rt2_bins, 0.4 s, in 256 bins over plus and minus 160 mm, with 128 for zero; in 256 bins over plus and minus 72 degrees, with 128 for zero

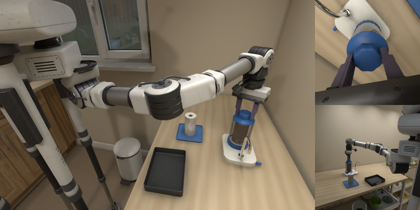R 843 -162 186, 1 0 -100, -51 86 -1, 46. Base. Camera 406 -607 555, 16 85 -50, 97 -22 -6

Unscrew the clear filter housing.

0 128 128 128 127 128 175 176 128 128 128
